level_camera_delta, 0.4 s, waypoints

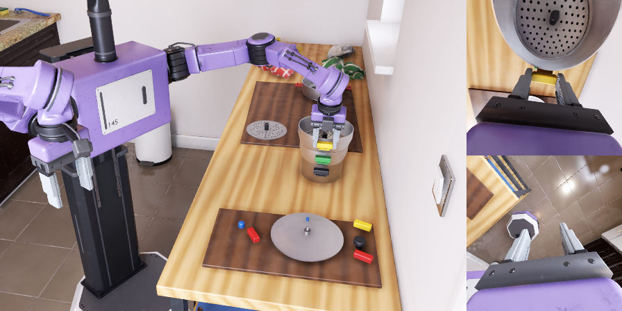R -304 513 713, 0 100 0, -59 0 -81, 60. L 279 694 1216, 4 99 16, 98 -1 -19, 47. Base. Camera 871, 0 52 85, 100 0 0

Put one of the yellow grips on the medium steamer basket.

R499500500 L499503499501500500513 B500500500
